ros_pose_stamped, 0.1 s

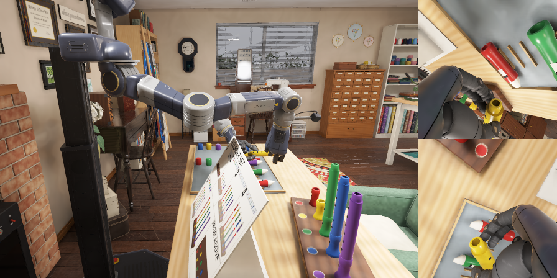R 636 -311 164, 31 73 -61, -38 -49 -78, 34, tips 15 21 124, 23 70 125, 6 70 125, -10 40 66, -21 39 59. L 577 -218 134, 84 -48 -26, 51 53 68, 17, tips 15 -30 124, 24 -63 125, 7 -61 125, -10 -43 56, -22 -42 51. Base. Camera 128 -1125 496, 26 92 -29, 96 -27 -1
right_pose: {position: {x: 0.6359, y: -0.3114, z: 0.1642}, orientation: {x: -0.862, y: 0.248, z: -0.053, w: 0.440}}
right_gripper: {position: 0.0340}
right_thumb: {thumb_x: 0.0151, thumb_y: 0.0209, thumb_z: 0.1241}
right_index: {index_x: 0.0233, index_y: 0.0699, index_z: 0.1253}
right_middle: {middle_x: 0.0062, middle_y: 0.0700, middle_z: 0.1251}
right_ring: {ring_x: -0.0098, ring_y: 0.0400, ring_z: 0.0658}
right_little: {little_x: -0.0210, little_y: 0.0393, little_z: 0.0594}
left_pose: {position: {x: 0.5772, y: -0.2177, z: 0.1342}, orientation: {x: 0.477, y: 0.633, z: 0.078, w: 0.605}}
left_gripper: {position: 0.0170}
left_thumb: {thumb_x: 0.0146, thumb_y: -0.0300, thumb_z: 0.1244}
left_index: {index_x: 0.0240, index_y: -0.0626, index_z: 0.1254}
left_middle: {middle_x: 0.0067, middle_y: -0.0614, middle_z: 0.1249}
left_ring: {ring_x: -0.0102, ring_y: -0.0428, ring_z: 0.0561}
left_little: {little_x: -0.0220, little_y: -0.0419, little_z: 0.0508}
base: {forward: 0.0000, left: 0.0000, turn_left: 0.000}

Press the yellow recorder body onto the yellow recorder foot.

right_pose: {position: {x: 0.6369, y: -0.3105, z: 0.1629}, orientation: {x: -0.862, y: 0.248, z: -0.053, w: 0.439}}
right_gripper: {position: 0.0261}
right_thumb: {thumb_x: 0.0151, thumb_y: 0.0249, thumb_z: 0.1241}
right_index: {index_x: 0.0233, index_y: 0.0654, index_z: 0.1253}
right_middle: {middle_x: 0.0062, middle_y: 0.0650, middle_z: 0.1251}
right_ring: {ring_x: -0.0098, ring_y: 0.0399, ring_z: 0.0658}
right_little: {little_x: -0.0214, little_y: 0.0393, little_z: 0.0590}
left_pose: {position: {x: 0.5771, y: -0.2179, z: 0.1344}, orientation: {x: 0.477, y: 0.633, z: 0.077, w: 0.605}}
left_gripper: {position: 0.0020}
left_thumb: {thumb_x: 0.0167, thumb_y: -0.0475, thumb_z: 0.1192}
left_index: {index_x: 0.0222, index_y: -0.0525, index_z: 0.1223}
left_middle: {middle_x: 0.0062, middle_y: -0.0534, middle_z: 0.1217}
left_ring: {ring_x: -0.0106, ring_y: -0.0423, ring_z: 0.0560}
left_little: {little_x: -0.0216, little_y: -0.0419, little_z: 0.0507}
